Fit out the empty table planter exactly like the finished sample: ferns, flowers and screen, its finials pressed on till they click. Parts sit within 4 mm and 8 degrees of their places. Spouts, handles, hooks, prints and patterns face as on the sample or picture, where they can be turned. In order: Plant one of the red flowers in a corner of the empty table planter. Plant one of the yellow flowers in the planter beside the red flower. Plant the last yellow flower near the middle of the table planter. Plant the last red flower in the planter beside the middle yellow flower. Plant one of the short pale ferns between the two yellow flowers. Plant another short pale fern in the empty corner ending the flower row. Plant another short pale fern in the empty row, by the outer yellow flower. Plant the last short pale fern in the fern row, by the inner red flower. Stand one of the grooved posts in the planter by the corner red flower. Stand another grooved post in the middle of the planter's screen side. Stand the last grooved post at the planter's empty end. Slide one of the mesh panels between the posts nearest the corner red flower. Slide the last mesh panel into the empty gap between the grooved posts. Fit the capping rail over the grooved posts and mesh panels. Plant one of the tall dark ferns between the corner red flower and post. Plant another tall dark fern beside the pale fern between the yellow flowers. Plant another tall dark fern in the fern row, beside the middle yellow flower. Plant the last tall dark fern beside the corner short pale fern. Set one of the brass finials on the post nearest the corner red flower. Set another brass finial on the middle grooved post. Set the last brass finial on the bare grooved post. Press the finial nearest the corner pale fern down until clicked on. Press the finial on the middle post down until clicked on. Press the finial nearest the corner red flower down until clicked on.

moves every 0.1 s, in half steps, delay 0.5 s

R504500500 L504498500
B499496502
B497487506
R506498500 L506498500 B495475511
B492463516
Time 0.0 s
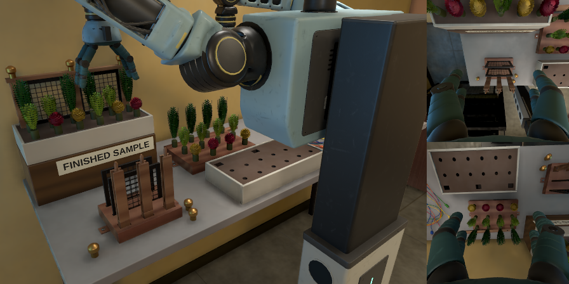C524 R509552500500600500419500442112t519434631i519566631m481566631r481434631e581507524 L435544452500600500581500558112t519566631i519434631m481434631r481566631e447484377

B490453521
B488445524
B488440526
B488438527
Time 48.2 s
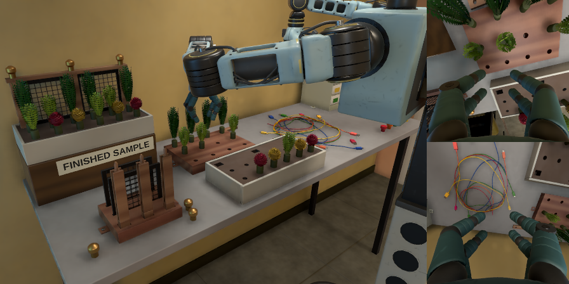C524 R578559576500600500431500427039t519472631i519527631m481527631r481473631e652516564 L487590507501600499593499537039t519527631i519472631m481472631r481527631e498536432

L500548498
L502536498
L502526498
L502516498
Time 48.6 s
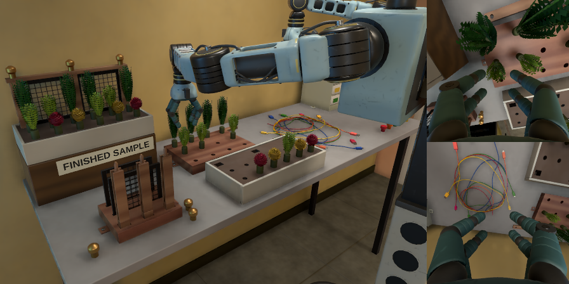C524 R578559576500600500431500427039t519472631i519527631m481527631r481473631e652516564 L475598511501600500593499537039t519527631i519472631m481472631r481527631e502537439

L502508498
hold
L502500498
hold
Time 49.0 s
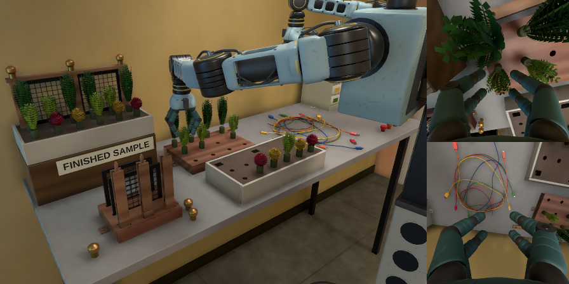C524 R578559576500600500431500427039t519472631i519527631m481527631r481473631e652516564 L475605511500600500593500537039t519527631i519472631m481472631r481527631e503540440

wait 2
Lt500496500i500505500m500504500r500495500
L502498500
Lt500496500i500505500r500495500
Lt500496500i500505500m500504500r500495500
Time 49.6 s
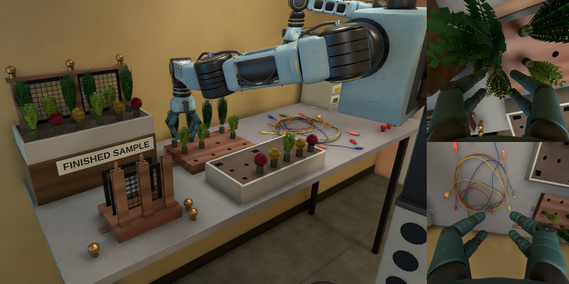C524 R578559576500600500431500427039t519472631i519527631m481527631r481473631e652516564 L475606511500600500593500537039t519527631i519472631m481472631r481527631e503540440

Lt500496500i500505500m500504500r500495500
Lt500496500i500505500r500495500
Lt500496500i500501500m500504501r500498500
L502496496t500500501i500502499m500499500
L502484496t500497499i500507498m500505499r500494498
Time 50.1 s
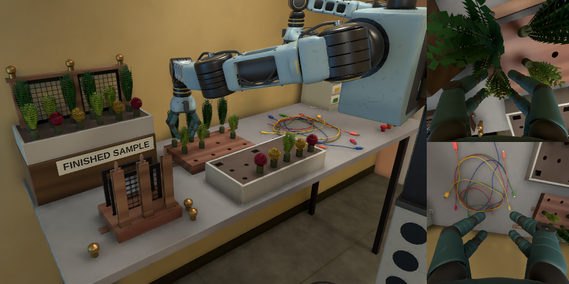C524 R578559576500600500431500427039t519472631i519527631m481527631r481473631e652516564 L475606511500600500593500537029t519523631i519478631m481476630r481522631e503540440

L502468496i500508498r500493498
L502454498t500495498i500508498m500506498r500493498
L504444494t500496499
L515438481
